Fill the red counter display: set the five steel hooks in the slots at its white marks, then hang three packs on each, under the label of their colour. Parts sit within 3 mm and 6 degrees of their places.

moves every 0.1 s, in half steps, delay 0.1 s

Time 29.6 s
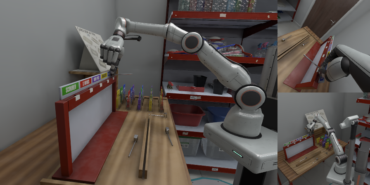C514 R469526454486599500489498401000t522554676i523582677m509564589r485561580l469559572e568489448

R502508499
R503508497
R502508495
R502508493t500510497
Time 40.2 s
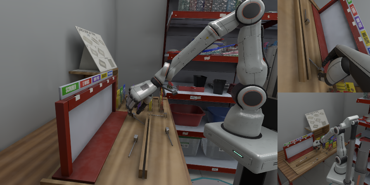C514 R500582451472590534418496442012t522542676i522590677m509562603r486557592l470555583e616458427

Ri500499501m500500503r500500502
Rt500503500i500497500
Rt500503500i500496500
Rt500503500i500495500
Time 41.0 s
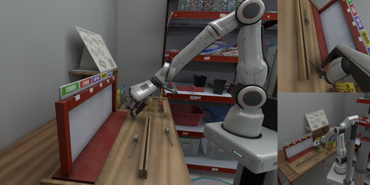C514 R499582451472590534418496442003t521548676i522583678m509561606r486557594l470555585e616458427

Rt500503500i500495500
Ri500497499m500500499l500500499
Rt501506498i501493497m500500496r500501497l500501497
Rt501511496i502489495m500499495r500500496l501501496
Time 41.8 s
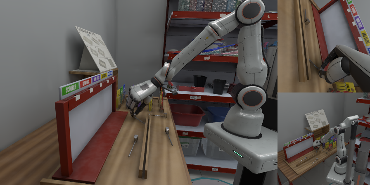C514 R500582451472590534418496442000t521550676i523580678m509562599r486557588l470557580e616458427

Rm500500496r500501496l500501497
R500498500m500500496r500501496l500501497
R500492500
R500484500m500501496r500501496l500501497
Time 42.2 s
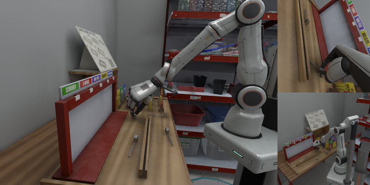C514 R499582451472590534418496442000t521550676i523580678m509562594r486558584l470558576e616457426

R502464499
R500444500
R494424502497492499500t501506498i501494498m500501498r499502498l500501499
R489420504497486497500t500496502i499505502m499499515r499498513l501497511
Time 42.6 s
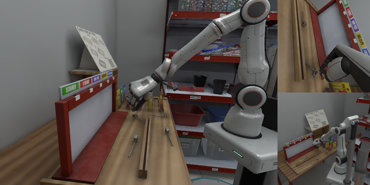C514 R499570451470590532420495440000t522556675i524573676m509563590r486559580l469559573e622456424

R493448505497490497500t500498502i499502502l501496512
Rt499500502i499501502l501497510
Rt500503501i500497501
R500498500t500505500
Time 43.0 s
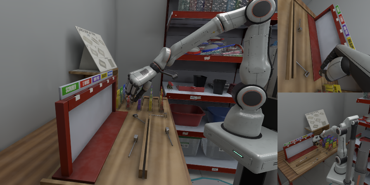C514 R498564451470591530423496437000t521555677i523576679m508562605r485557593l470555584e624456424

R502498499t500500501i500504501
Rt499482504i498521504
Rt499459504i497552502
Rt501449501i497558498
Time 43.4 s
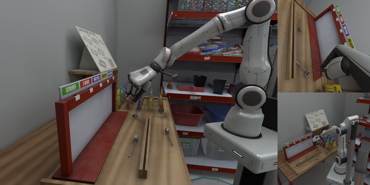C514 R498564451470591530423496437007t521547680i522588682m508562605r485557594l470555585e624456424

Rt502454497i499551494
Rt501466494i501531493
Rt500479495i501516496
Ri501506498
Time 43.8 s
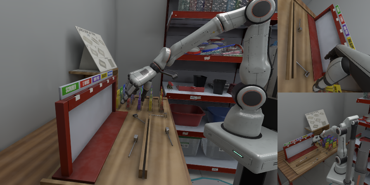C514 R498564451470591530423496437090t522492677i521643678m508562605r485557594l470555585e624456424

hold
hold
hold
R500494500500504500500t500508501i500498500
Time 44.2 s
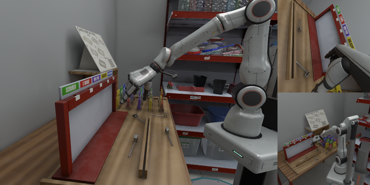C514 R498564451470591530422496437097t522485675i522644678m508562605r485557594l470555585e624456424

R503490501497512499500t500513501i500493500
R508488499494524496500t500516501i500490500
R513486500491532493500t500513500i500492499
R515488501489536493500t500513500i500491499
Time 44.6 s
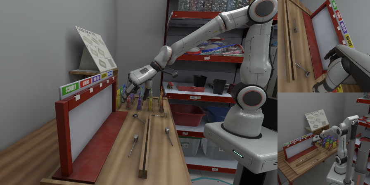C514 R500562451478593530413496450075t522502677i522633678m508562605r485557594l470555585e627456423

R520492503489536493500t500514500i500489500
R525496504492536494500t500514500i500488500
R527500503490538495500t500511499i500487500
R525506506488538496500t500509495i500488495
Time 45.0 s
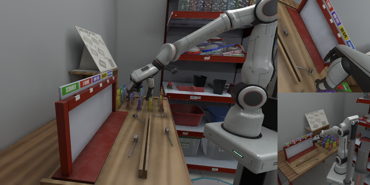C514 R505561452490596526403496477051t522518676i522619678m508562605r485557594l470555585e632456421

R524510508488540496500t500509488i500488488
R522514509489542498500t500509484i501488480
R518516508489542498500t500504491i502489484
R512520510489540498500t501504490i502491491
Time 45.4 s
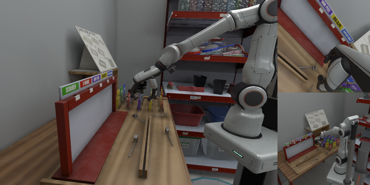C514 R510564453498599517400497509031t522529661i523601659m508562605r485557594l470555585e634456420

R507528513487542500500t502508493i501497497
R502532512488544502500t501505494i500497500
R496534512488544502500i500498500
R490538512489542504500t500500499
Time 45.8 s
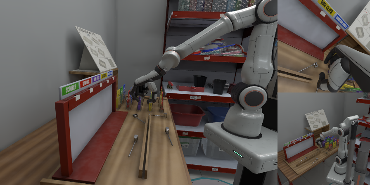C514 R511571455501600506409499541023t523534655i524597657m508562605r485557594l470555585e629456422

R488540513489542506500t500501500
R487542511487544507500t500502500
R486542509488546508500t500504500i500497499m500500499r500501499l500500499
R490536508492536507500t500501500i500499500m501500500r500501500l501500500
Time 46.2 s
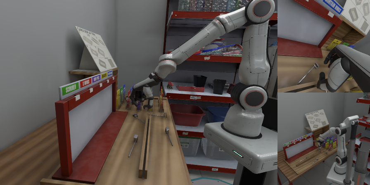C514 R507580457496600495427500569021t523536655i524595657m508562605r485557593l470555585e619457424

R497526503497520503500t501502500
R501514502501510502500i500501500m500500501r500500501
hold
R502500499500500500500
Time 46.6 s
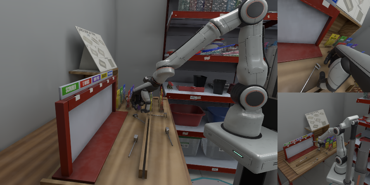C514 R506584458493600495435500576019t524538655i524595656m509562605r486557594l470555585e615457424

hold
hold
R497502497500502500500
R493506492500504500500
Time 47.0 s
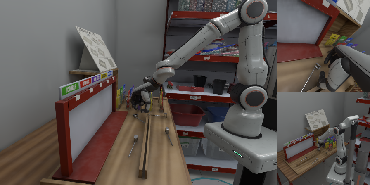C514 R506584457493600494435500576019t524538655i524596656m509561605r486557594l470555585e615458424

R490512489500504500500
R488516490500504500500
R494520494
R499520498
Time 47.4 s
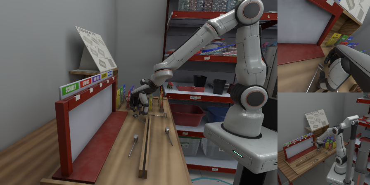C514 R503588455494600494437500578019t524538655i524596656m509561605r486557594l470555585e610459424

R503516501
R503512501t499499500
hold
hold
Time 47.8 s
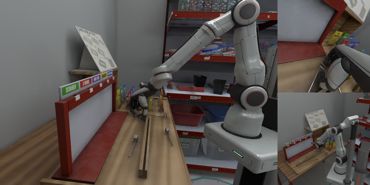C514 R503590455494600494437501578018t525539654i524596656m509561605r486557594l470555585e608459425

hold
hold
R504500499t498498500
hold
Rt498497501
Rt498497501
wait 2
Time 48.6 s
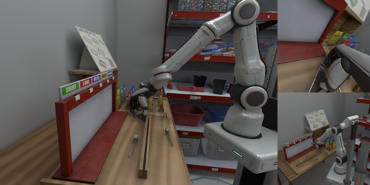C514 R503590455494600494437501578019t524538655i524596656m509561605r486557594l470555585e608459425

Rt498497501
R504500501t497496501
hold
hold
R504500499
hold
hold
Rt498496500
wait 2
Rt500504500i500495500
hold
Rt501505500i501495500
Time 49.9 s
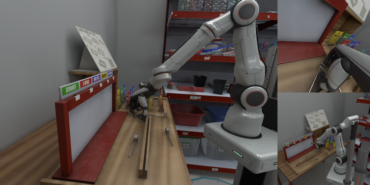C514 R503591455494600494437501578017t524540654i524593657m509561605r486557594l470555585e608459425

Ri501495500
Ri501495500
Rt500501500i500495500
Rt500502500i500495500
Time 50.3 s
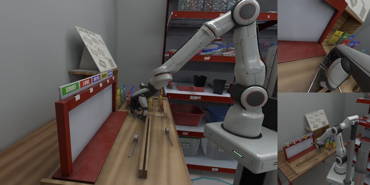C514 R504591455494600494437500578010t525544654i525587657m509561605r486557594l470555585e608459425

Rt499503500i500495500
Rt500504500i501495500
Rt500499500i500499499
R502500499t500501499i500497498m500500499r500500499l500500499
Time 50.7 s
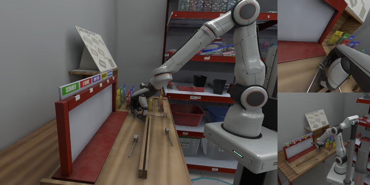C514 R504591455493600494437500578006t524545655i526584658m509561605r486557594l470555585e608459425

R502502499t501504498i501495497m500500496r500500496l500500497
Rt501506497i501494497m500500495l501500496
R501502502m500500495r500500496l501501496
Rt500506498i501494498m500500495r500500496l501501496
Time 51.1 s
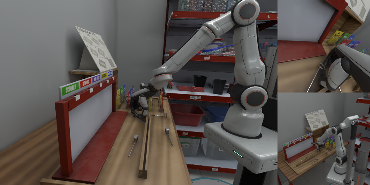C514 R504591455493600494437500578005t525546653i526583656m509561600r486557589l470556580e608459425

Rm500500496r500501496l501501496
Rm500500496r500501496
Rm500500496r500501496l500501497
hold
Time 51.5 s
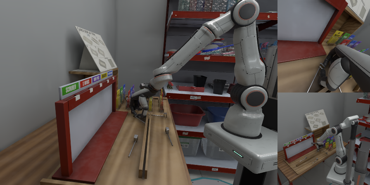C514 R504591455493600494437500578005t525546654i526583657m509562595r486558585l470557577e608459425

R502502499m500500496r500501496l500501497
hold
R502500499m500501497r500501497l500501498
hold
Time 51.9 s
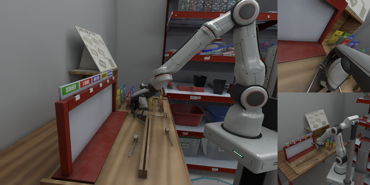C514 R504591455493600494437500578005t525546654i526583657m509562590r486559581l469559573e608459425

Rm500502498r499502498l500501499
hold
R500502500
hold
R502500499
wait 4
R500496500
R500488500
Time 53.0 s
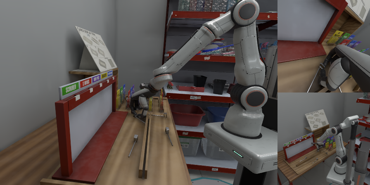C514 R504591455493600494437500578006t525546654i526583657m509564589r486560580l469559573e608459425

R502470499
R501452497
R501440491503494497500t500506498i501493497r500501499
R501440485507486491500
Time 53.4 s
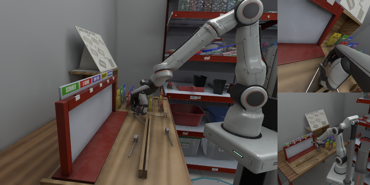C514 R504582454494600495436500577005t525546654i526582657m509564589r486560580l469559573e615458423

R503452467512478485500
R506470447517470481500
R510482433519466481500t501507498
R512490426521464482500
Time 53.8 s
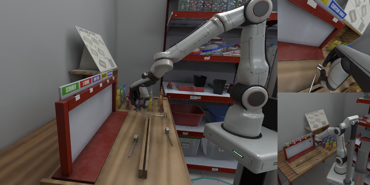C514 R506574445506600508421500562004t525547654i526581656m509564589r486561579l469559572e619457421

R511494424522464484500
R513496423522466484500
R515498423522466486500
R514500421523464487500
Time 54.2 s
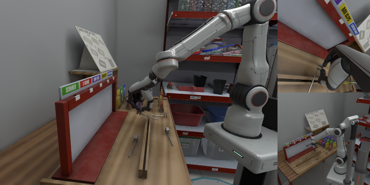C514 R508573431512596526409500542004t525547655i526581656m509564589r486561579l469559572e619457419

R514502421524466489500
R517504422524466491500
R519506423525464493500
R519506423523466494500
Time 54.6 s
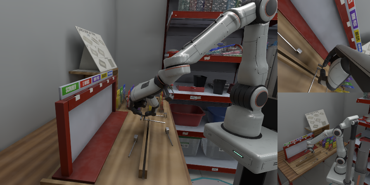C514 R512573414509587548401501516004t525547655i526581656m509564589r486561579l469559572e618457415

R518506426524466496500
R520506425525466498500
R521508427525466499500
R521510427526466501500
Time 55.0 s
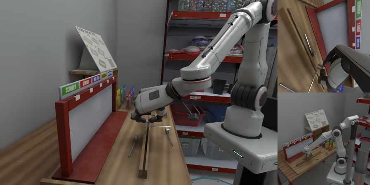C514 R515573398495576565400502491004t525547655i526581656m509564589r486561579l469559572e616458410

R523510426527466503500
R523510428525466506500
R522512431524466508500
R522514431524464508500
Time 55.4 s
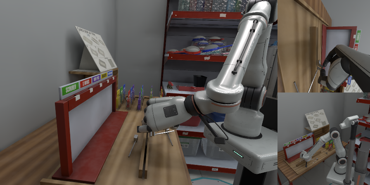C514 R518575382473560576406502465004t525547655i526581656m509564589r486561579l469559572e614460401

R522518431523466511500
R521520435521466512500
R520524442522466513500
R519528451520468514500
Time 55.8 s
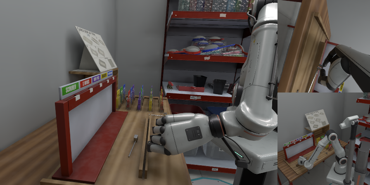C514 R522578367449542575418503442004t525547655i526581656m509564589r486561579l469559572e613464390

R513530466515474512500
R507526485509482507500
R503518497506492504500
R501510502t501507496i501496499
